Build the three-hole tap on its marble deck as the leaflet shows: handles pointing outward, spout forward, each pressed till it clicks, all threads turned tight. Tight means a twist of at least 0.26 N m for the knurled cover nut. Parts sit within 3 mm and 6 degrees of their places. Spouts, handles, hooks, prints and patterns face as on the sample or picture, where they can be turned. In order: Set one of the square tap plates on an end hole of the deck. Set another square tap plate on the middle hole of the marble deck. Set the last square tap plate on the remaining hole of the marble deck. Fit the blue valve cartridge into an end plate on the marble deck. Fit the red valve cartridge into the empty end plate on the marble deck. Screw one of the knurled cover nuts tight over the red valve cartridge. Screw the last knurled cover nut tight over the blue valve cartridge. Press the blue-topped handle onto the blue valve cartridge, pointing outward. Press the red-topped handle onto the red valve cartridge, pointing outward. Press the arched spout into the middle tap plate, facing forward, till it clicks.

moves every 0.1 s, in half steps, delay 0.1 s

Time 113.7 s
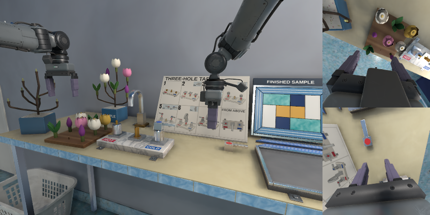C511 R550546395500600500464500407048e554447327 L398522424500600500600500492094e372471337

R567544496
R540542496
R518534498
R506522501
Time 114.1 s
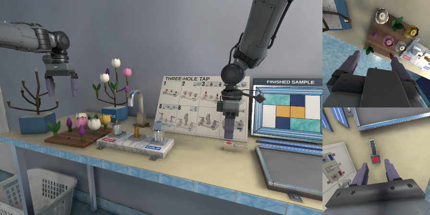C511 R563555394500600500464500407048e554446331 L398522424500600500600500492094e372471337

R500512500
hold
hold
hold
R502512500500502500500
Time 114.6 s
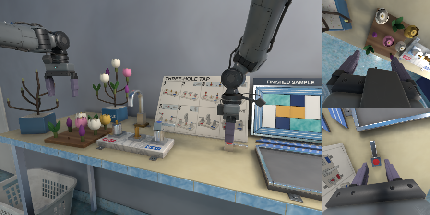C511 R563558394500600500464500407048e553447332 L398522424500600500600500492094e372471337

R502524500500504500500
R498532500
R498536500
R498532500
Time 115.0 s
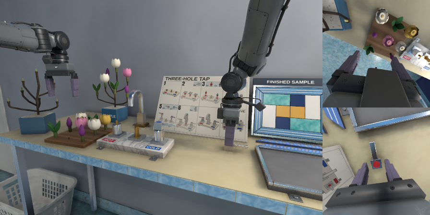C511 R563562394500600500463500407048e551449334 L398522424500600500600500492094e372471337

R500520500
R500510498
hold
hold
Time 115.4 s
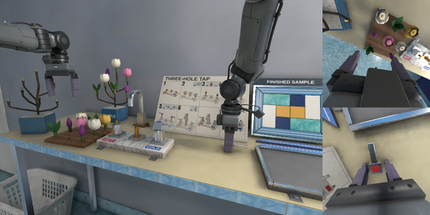C511 R563567394500600500463500407048e549451337 L398522424500600500600500492094e372471337

R502500500500502500470
hold
R500500502
hold
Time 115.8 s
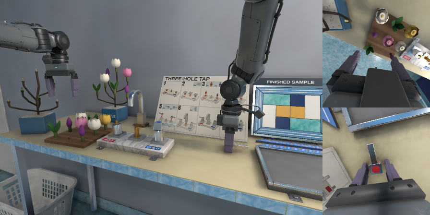C511 R563567394500600500462500408048e549451337 L398522424500600500600500492094e372471337

hold
hold
hold
hold
